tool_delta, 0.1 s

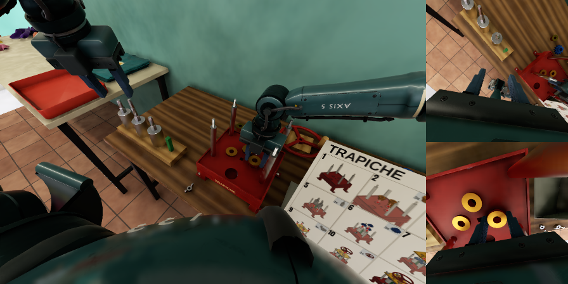R 133 403 293, 0 100 -1, 82 -1 -57, 39. L -220 180 321, 1 96 27, 100 -1 1, 50. Base. Head 19 47. Camera 534, 0 74 68, 100 0 0

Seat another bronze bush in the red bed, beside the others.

R500500502500500500487 L500500500
